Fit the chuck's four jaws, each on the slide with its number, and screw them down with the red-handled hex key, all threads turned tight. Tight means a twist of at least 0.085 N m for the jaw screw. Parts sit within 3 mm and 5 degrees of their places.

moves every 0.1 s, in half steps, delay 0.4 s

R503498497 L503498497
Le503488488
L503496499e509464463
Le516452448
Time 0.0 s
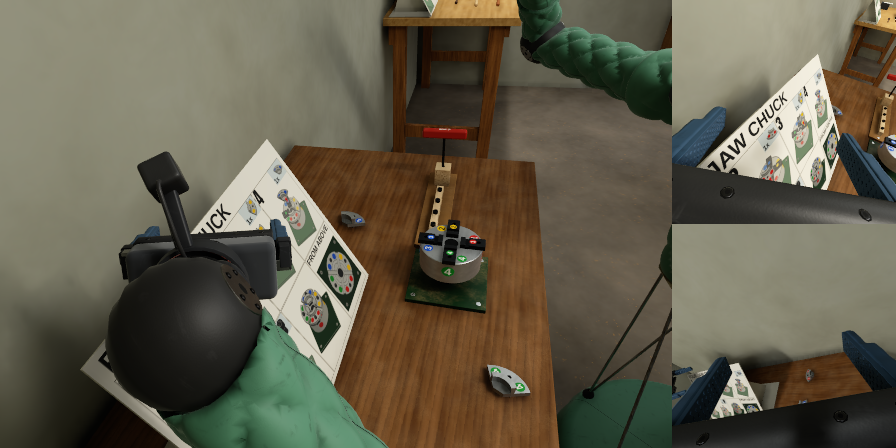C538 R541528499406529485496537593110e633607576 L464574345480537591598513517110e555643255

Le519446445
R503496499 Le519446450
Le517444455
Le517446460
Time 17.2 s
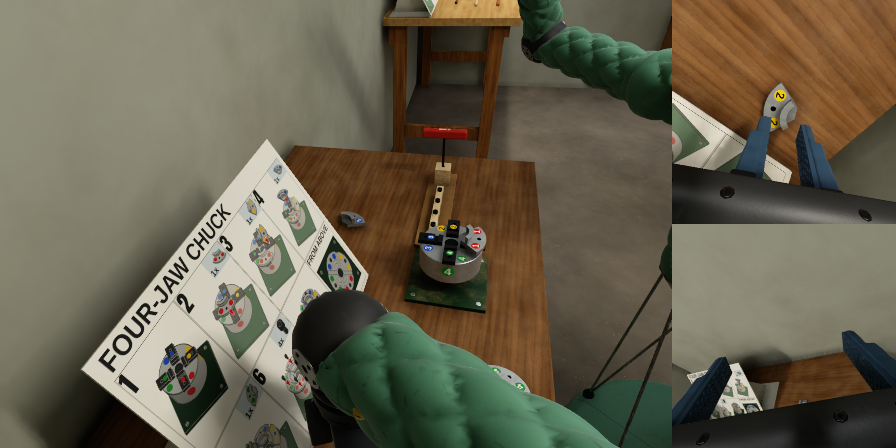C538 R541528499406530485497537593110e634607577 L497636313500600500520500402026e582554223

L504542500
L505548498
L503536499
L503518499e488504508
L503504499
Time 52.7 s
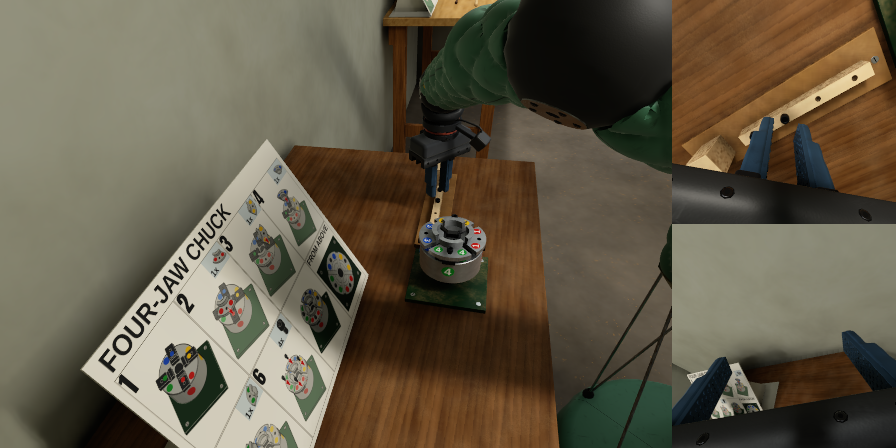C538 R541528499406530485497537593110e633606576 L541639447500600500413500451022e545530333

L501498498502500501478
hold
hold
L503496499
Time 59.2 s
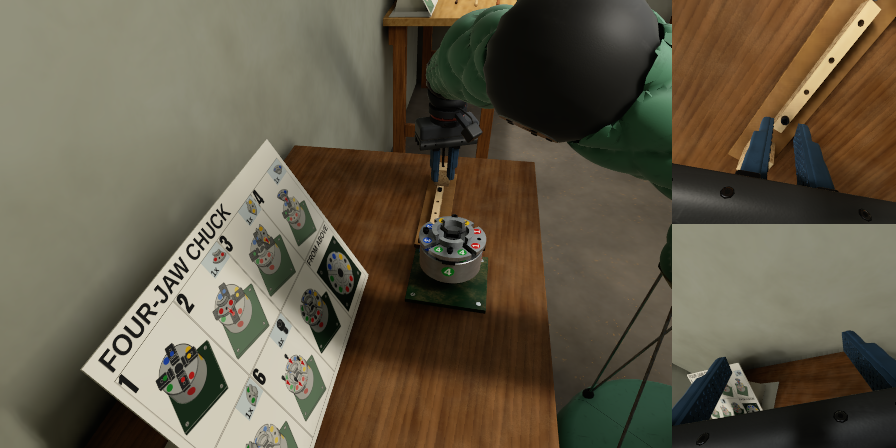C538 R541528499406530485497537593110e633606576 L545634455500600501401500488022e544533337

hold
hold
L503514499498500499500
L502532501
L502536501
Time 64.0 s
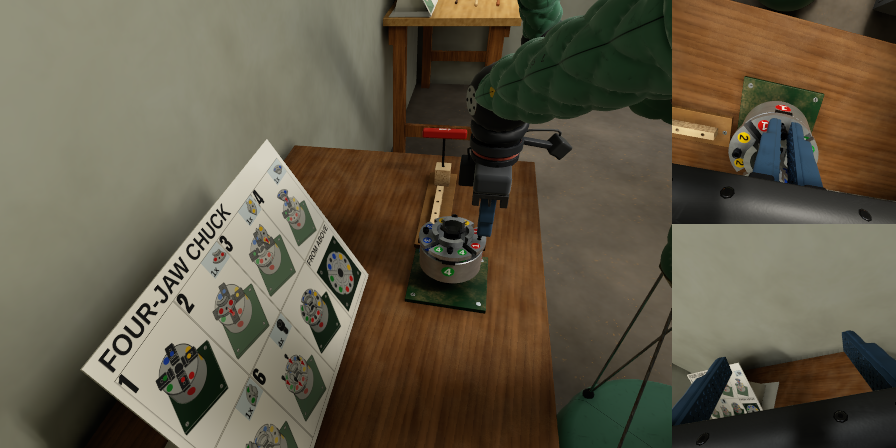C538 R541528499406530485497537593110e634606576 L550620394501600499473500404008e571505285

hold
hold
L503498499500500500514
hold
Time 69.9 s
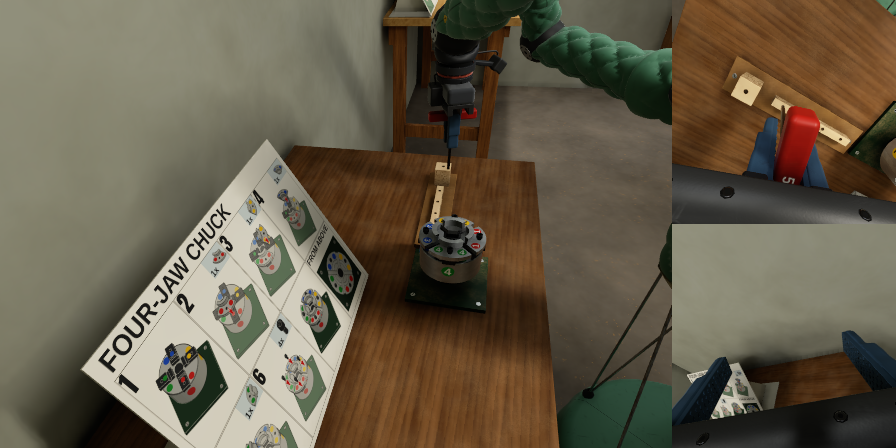C538 R541528499406529485496537593110e633606576 L548614452501600499518498402015e571498339

L503476386499430502500e518492403
L502476388499432502500e514502397
L501476392500434500500e526494409
Re491510496 L499478400498440499500
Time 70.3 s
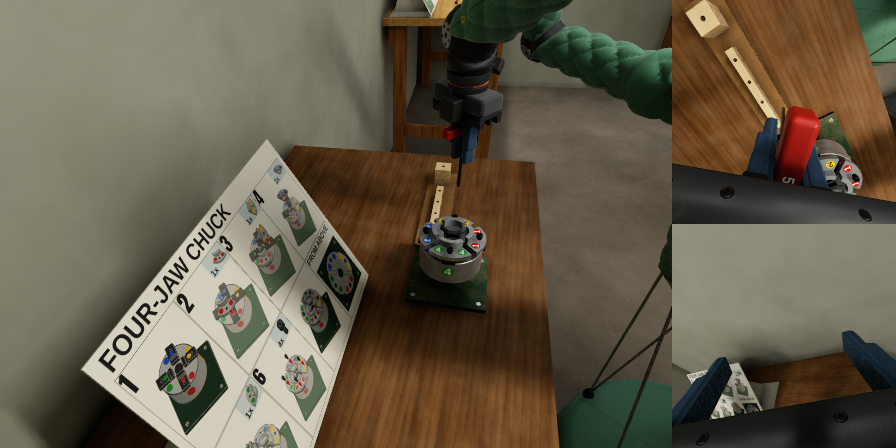C538 R541528499406529485496537593110e634606576 L548610430501600500559499419015e575493322

L502480418498450499500
L504484441499464502500
L502490466499480502500
hold
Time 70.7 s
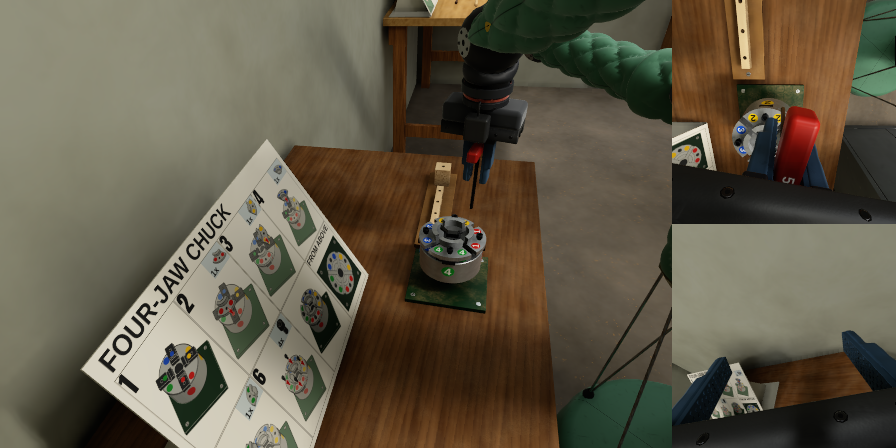C538 R541528499406529485496537593110e634606577 L548605407500600501591500458015e582491299

hold
hold
L504512502503508499500
L505524504503514497500
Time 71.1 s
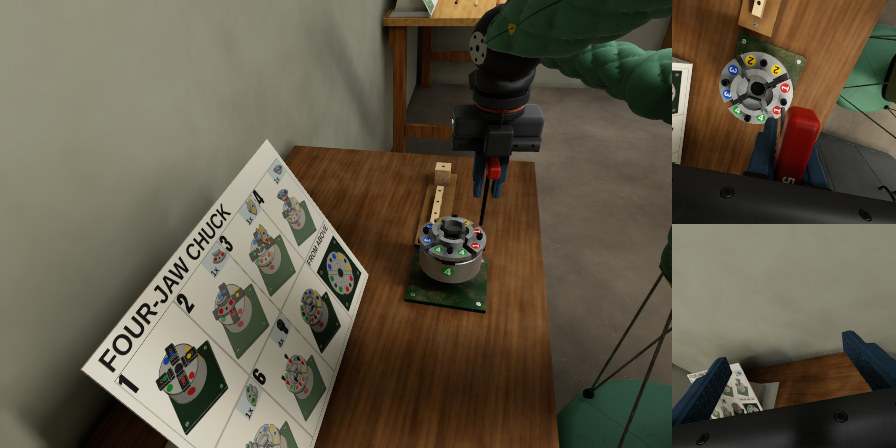C538 R541528499406529485496537593110e633607576 L549602394500600500599500485015e591486291

L502522501503510497500
L503512499
L503504497
L503502499
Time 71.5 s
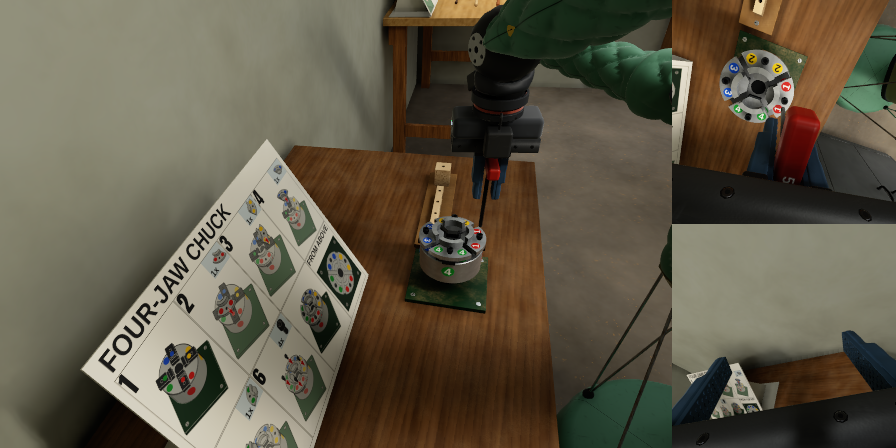C538 R541528499406529485496537593110e633607576 L549604394501600501598500482015e588488290

L503504499
L501504498
hold
L503500499
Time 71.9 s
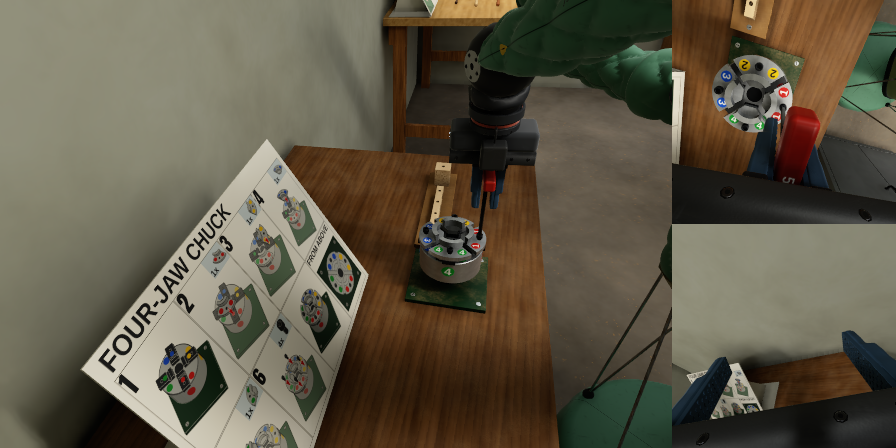C538 R541528499406529485496537593110e633607576 L549607394502600502598499479015e587490290

hold
hold
L503498497500550500500e465532485
L502498496500600500500
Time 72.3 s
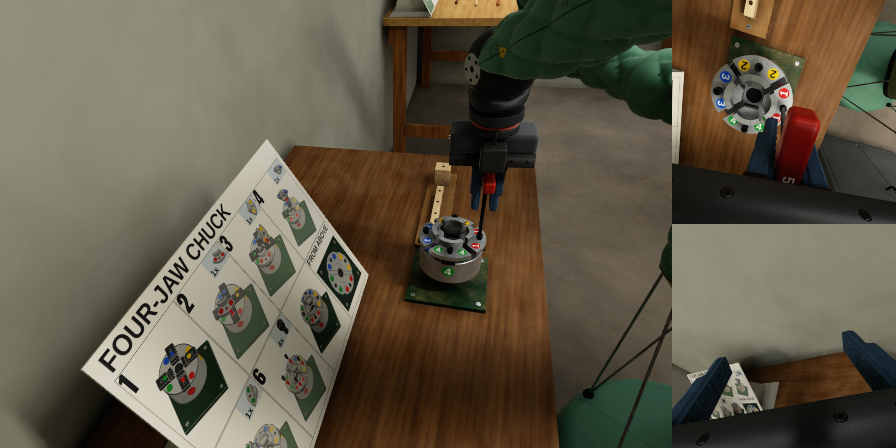C538 R541528499406530485497537593110e633607576 L548608394502600502598499479015e586490290

L502498496501622498500e425578452
L500498496501622498500
L502498496502620501500e437574469
L503498499502622501500
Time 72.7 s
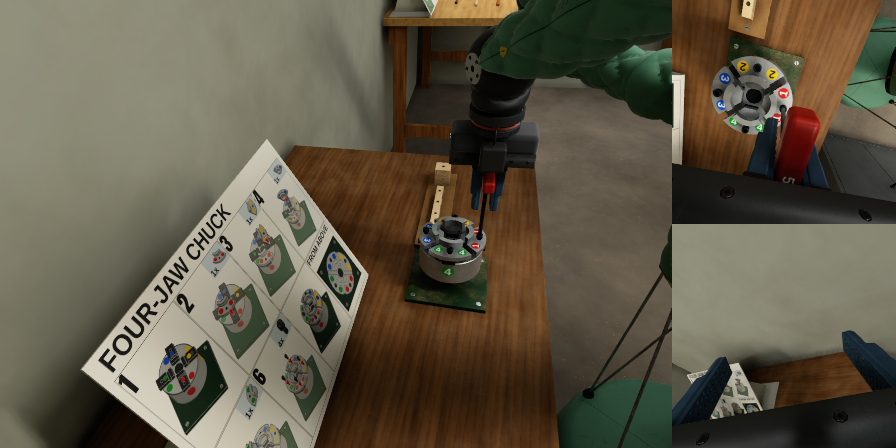C538 R541528499406529485497537593110e633607576 L549608394501600500590499457015e581495286

L503498499499622502500e447570482
L501500498500622500500e450568485
L501500498500622500500
L501500498502622501500e455568487
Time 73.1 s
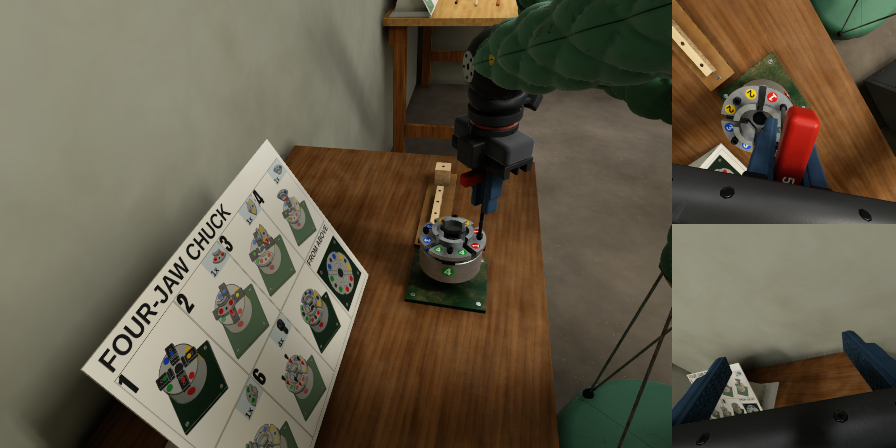C538 R541528499406529485496537593110e633607576 L548608394501600500523500403015e569510277

L503500499502620501500
L503500499502616501500e464562493
L503500499500614500500
L503498499500614500500e467560497
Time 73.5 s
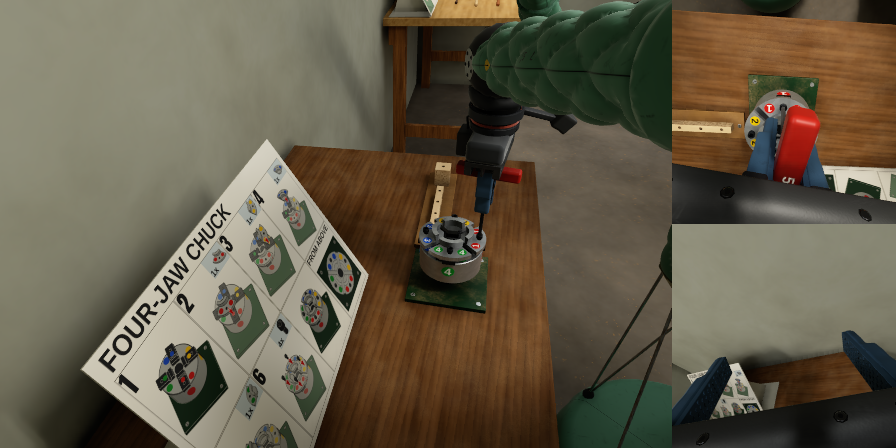C538 R541528499406529485496537593110e633607576 L548608394500600499438499422015e561524272

L503498499502614501500e471556496
L503498499502616501500
L503500499502616501500e472558499
L503500499502616501500
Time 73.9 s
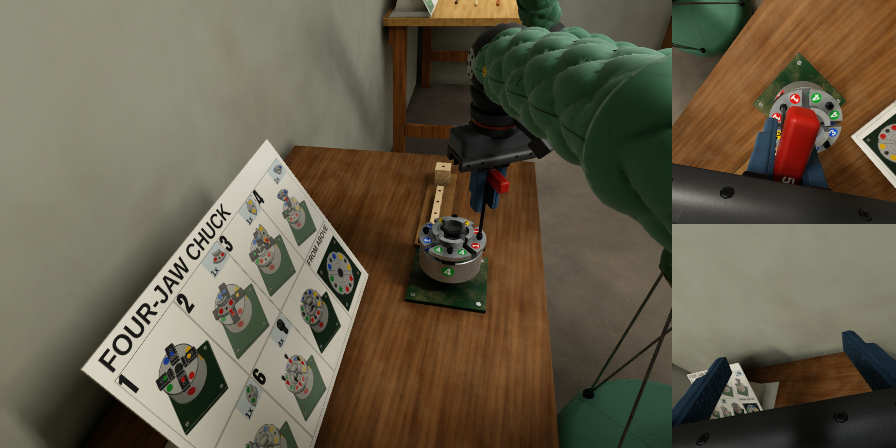C538 R541528499406529485497537593110e633607576 L548608394500600499400500496015e554536270

L503500499500618500500e476554501
L503498499500616500500
L503498499501616498500e479550504
L503500497503614499500
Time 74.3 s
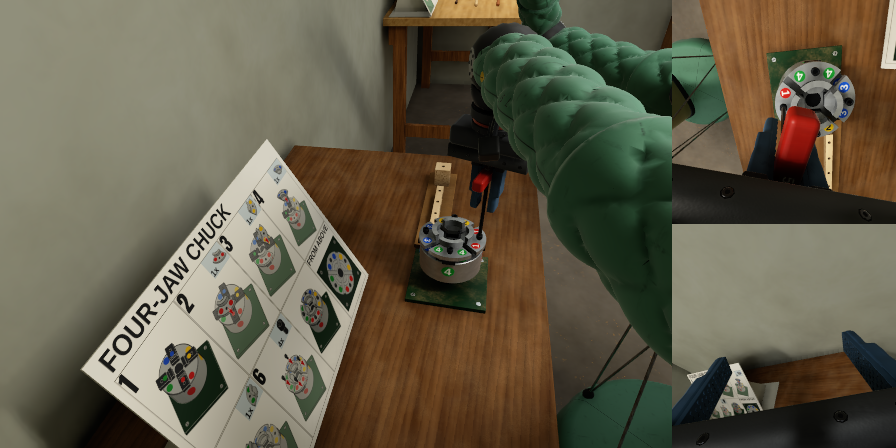C538 R541528499406529485497537593110e633607576 L548608394499600500424499565015e551544268

L503500497503614499500e481552505
L503500497500616500500
L503496499500594500500e485536511
L503488499500544500500
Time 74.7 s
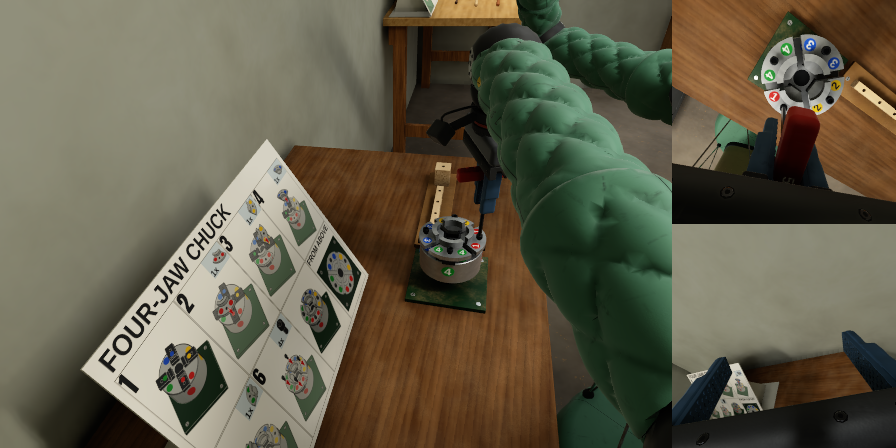C538 R541528499406530485497537593110e633607576 L548608394500600500500500600015e547554268

L503482499502486501500
L503486499502432501500
L503494499500398500500e510464502
L501498498500386500500
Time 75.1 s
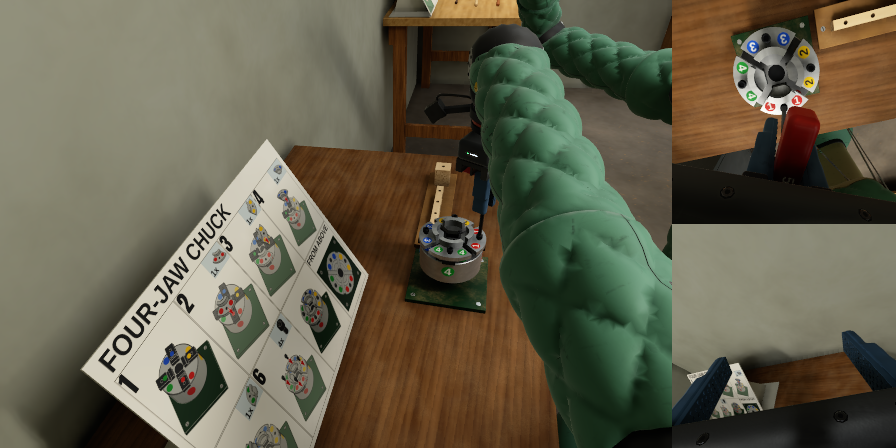C538 R541528499406530485497537593110e633607576 L548608394501600501574499567015e544563268

L501498498500386500500e514456504
L502498496500386500500
L503496497500386500500e515456506
L503498499500386500500
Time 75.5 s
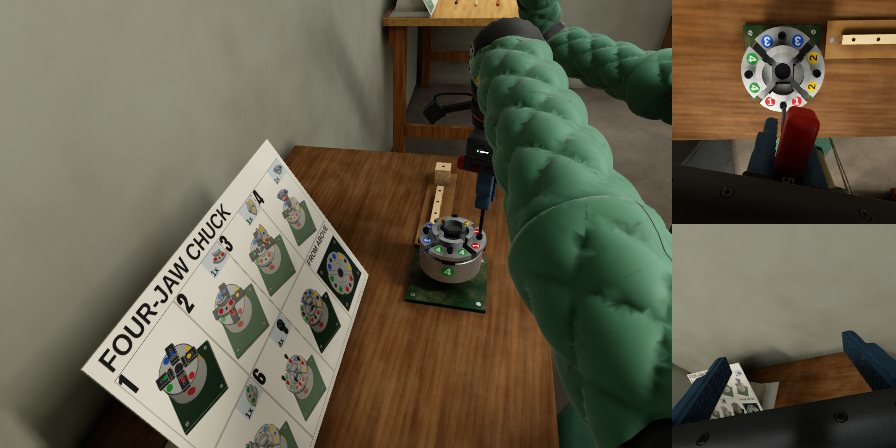C538 R541528499406529485497537593110e633607576 L548606394500600501540499592015e545558268

L501496498500384500500e517452512
L501498498500384500500
L502496496500384500500e518454514
L503498497500386500500e520452515
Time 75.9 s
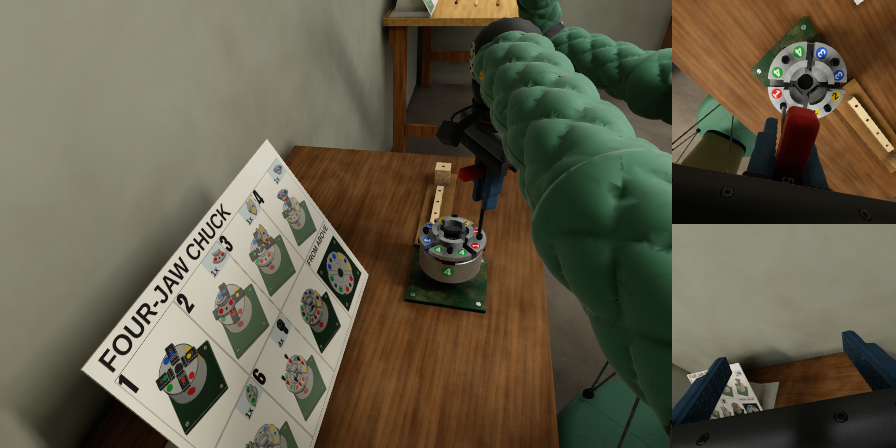C538 R541528499406529485497537593110e633607576 L548607394499600501458499591015e549548268

L501496498500384500500e522448516
L503498499500384500500
L503496497500380500500e524448519
L503498497500378500500e530444522
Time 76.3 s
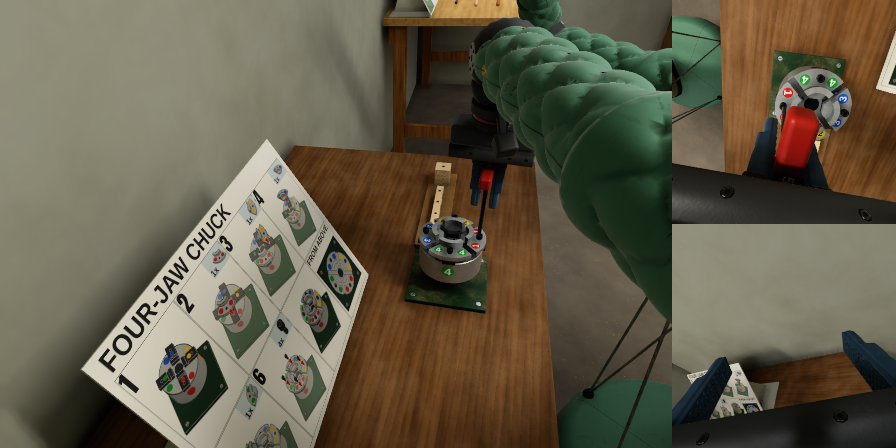C538 R541528499406530485497537593110e633607576 L548607394499600499401499516015e555534270

L503496497500382500500e529444523
L501496498500382500500e530446526
L501496498500378500500e535440530
L503498497500378500500
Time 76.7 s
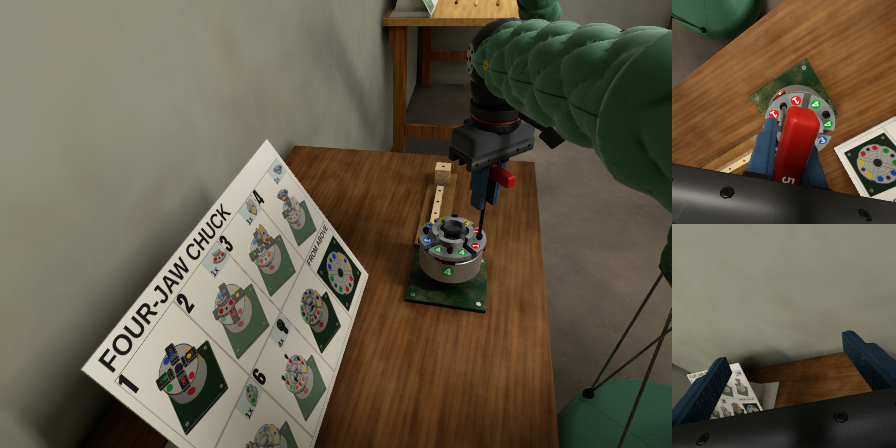C538 R541528499406530485497537593110e633607576 L548607394500600499425499434015e562522273

L503496497500376500500e541438537
L503498499500378500500
L503496499500378500500e550434552
L503498499500416500500
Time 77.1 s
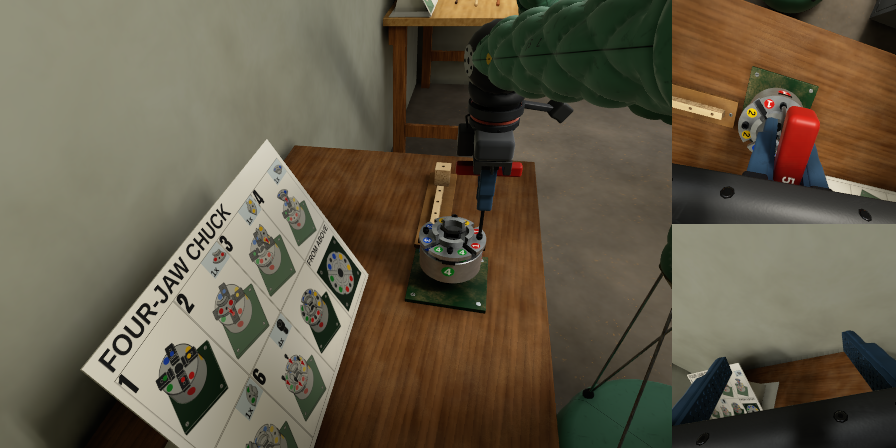C538 R541528499406530485497537593110e633607576 L548607394501600499502499400015e570509278

L501496498499462502500
hold
hold
L503498497502460501500
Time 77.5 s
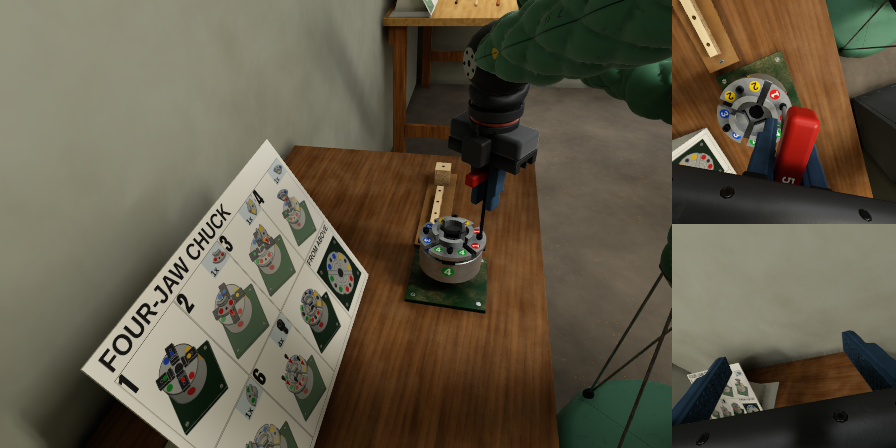C538 R541528499406530485497537593110e633607576 L549607394502600500578498438015e581495285

L503498497501426503500e534460543
L504496500501442503500
L504498500
L499502497
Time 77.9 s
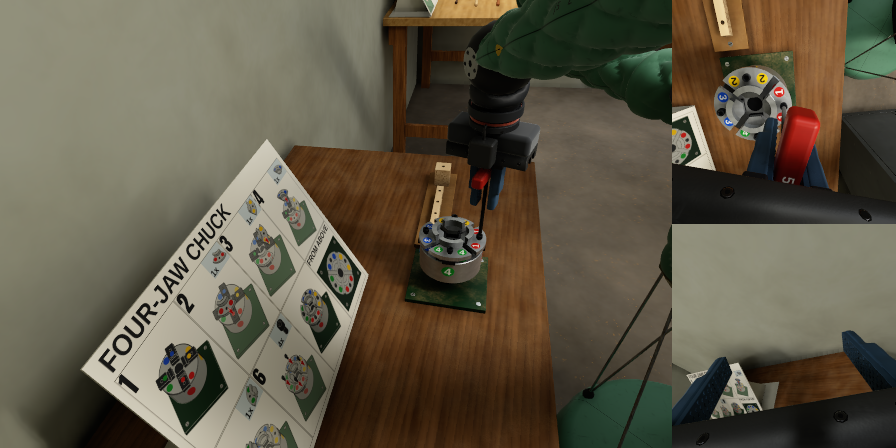C538 R541528499406530485497537593110e633607576 L548607394502600500585499447015e583493287

L498504495
L502504496500500500500
L503504499
hold
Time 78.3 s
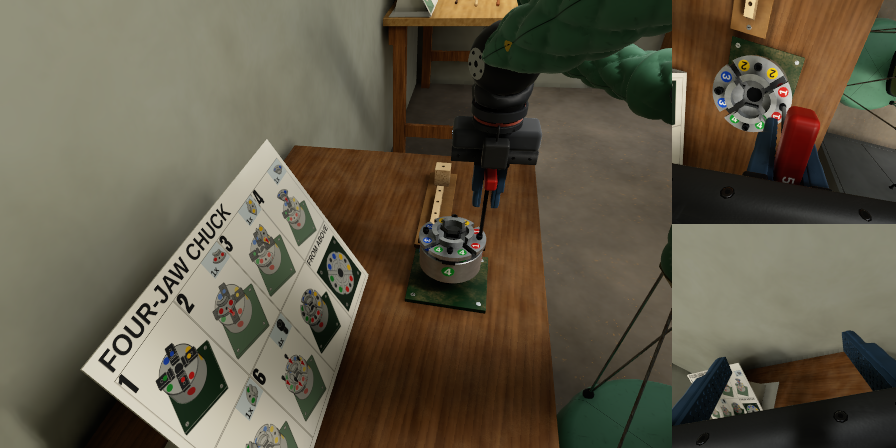C538 R542528499406529485497537593110e633607576 L549607394500600501597500478015e588489291

hold
hold
hold
L503498497500550500500e462534482
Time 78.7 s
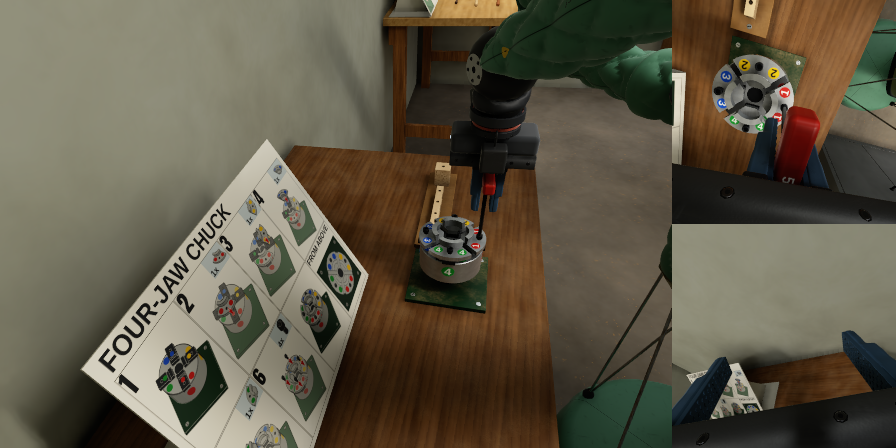C538 R541528499406529485496537593110e633607576 L548608394500600501598500478015e587489291

L503498497500600500500e437562458
L502498496501620498500
L501498498501620498500e428580456
L503498499500624500500e434576465
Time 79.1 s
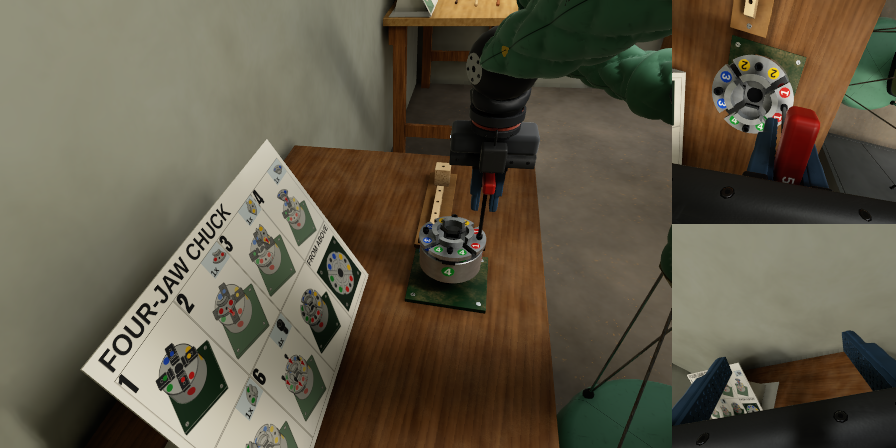C538 R541528499406530485497537593110e633607576 L548608394500600501598500478015e587489291

L503498499502624501500e442572473
L503498499502622501500
L503498499500620500500e446576479
L503500499500620500500e452570486
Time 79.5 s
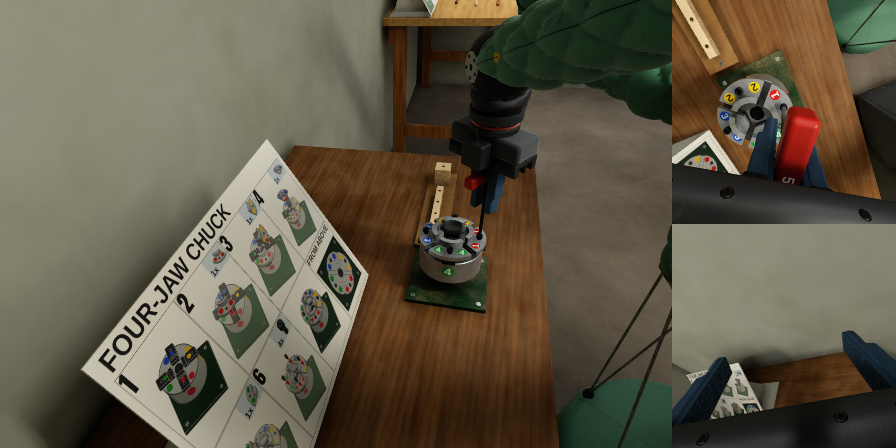C538 R541528499406530485497537593110e633607576 L548608394501600500542500409015e573506279

L503500499500620500500
L503500499500620500500e457568488
L503500499500618500500e462564492
L503500499500618500500e464562493
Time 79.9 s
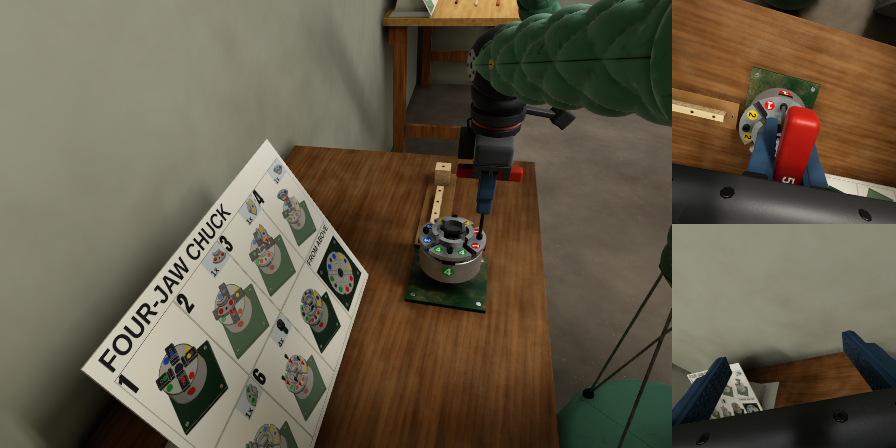C538 R541528499406529485497537593110e633607576 L548608394500600500455500410015e563520273

L503500497500616500500e465560496
L503500497500614500500
L505500498500614500500e470556498
L503500497500614500500
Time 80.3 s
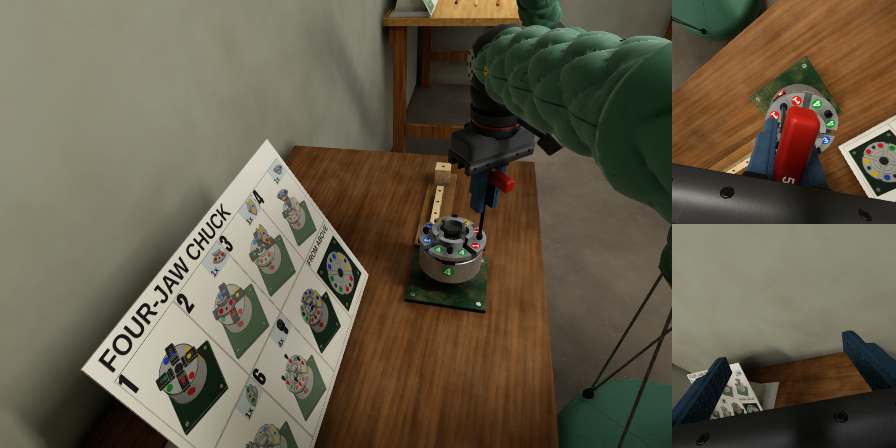C538 R541528499406530485497537593110e633607576 L548608394500600500406500467015e558530270

L503498497500616500500e475554502
L503498497501618498500e477552503
L503498497500616500500
L503500497500614500500e475554507
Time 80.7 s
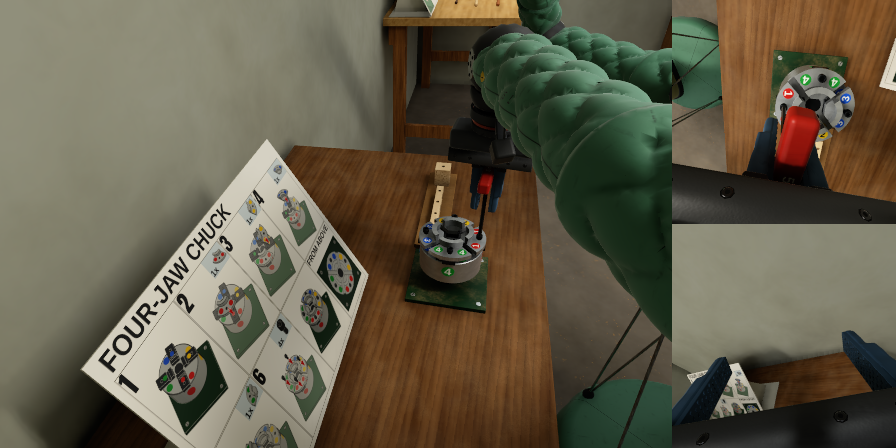C538 R541528499406529485497537593110e633607576 L548608394500600501413499549015e552541268

L503500497500616500500e477552508
L503500497500616500500e481546509
L503500497500616500500
L503496497498594499500
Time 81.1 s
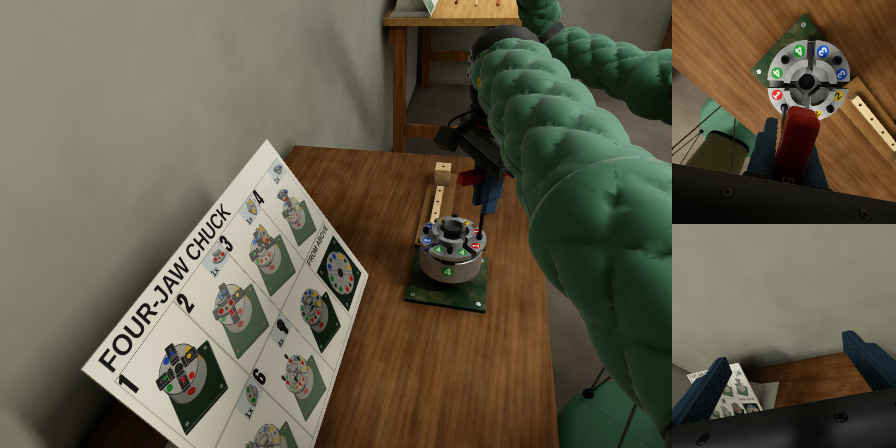C538 R541528499406530485497537593110e633607576 L548608394500600501490499600015e547554268

L503488497501546498500e492516508
L503484497501488498500
L503486497500432500500
L503494499500398500500e511462505
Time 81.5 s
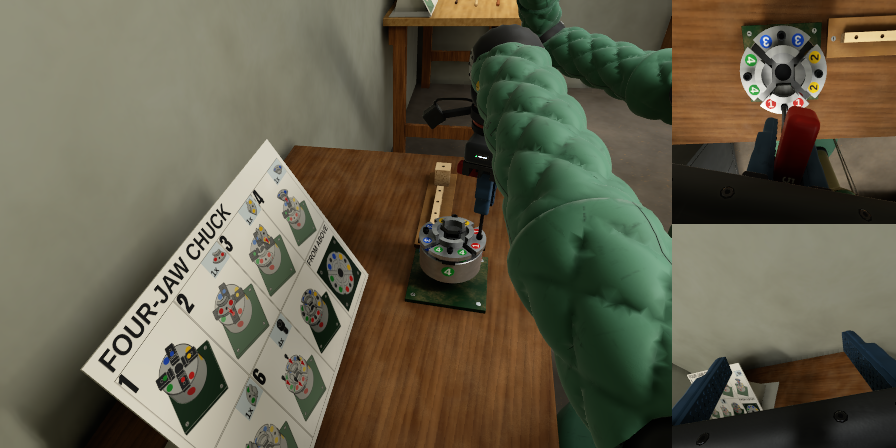C538 R541528499406529485497537593110e633607576 L548608394500600501567500574015e544563268

L502498501500386500500
L502496501500384500500e513458506
L503498499500386500500
L502498496500386500500e515456506
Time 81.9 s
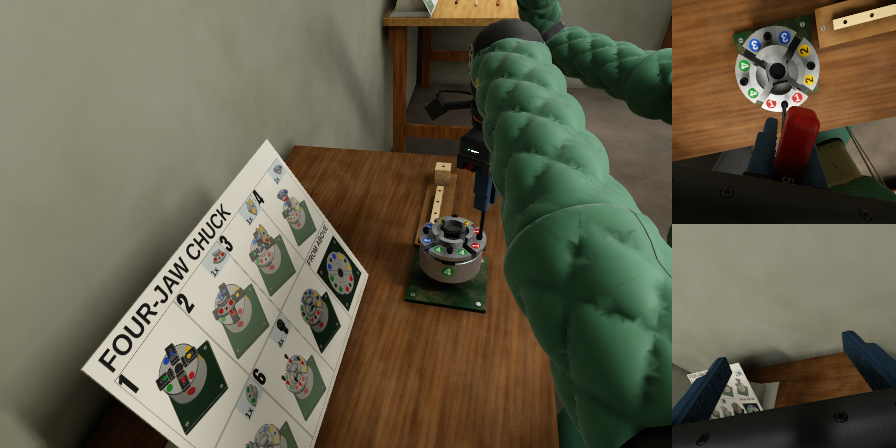C538 R541528499406529485496537593110e633607576 L549607394500600501559499581015e545560268

L501498498500384500500
L503494499500384500500e517452512
L503496499500386500500
L501496498500384500500e519454512
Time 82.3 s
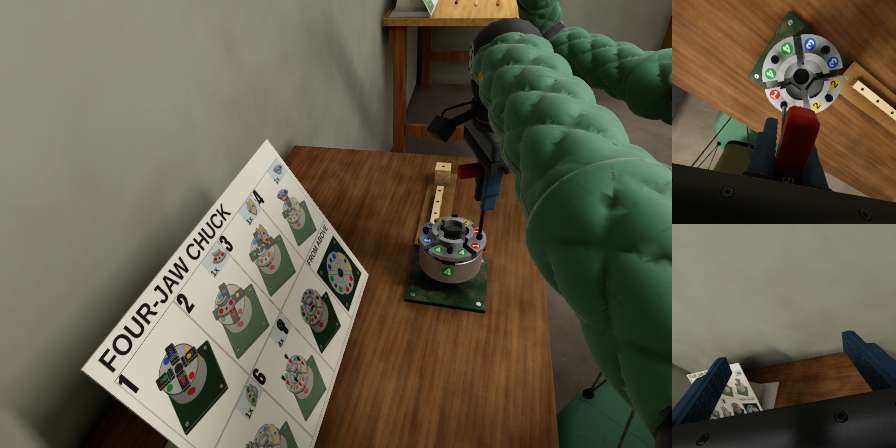C538 R541528499406530485497537593110e633607576 L549607394500600501469499595015e549548268

L501498498501384498500e522450516
L501498498500384500500
L503498497500384500500e523450517
L503498497500380500500
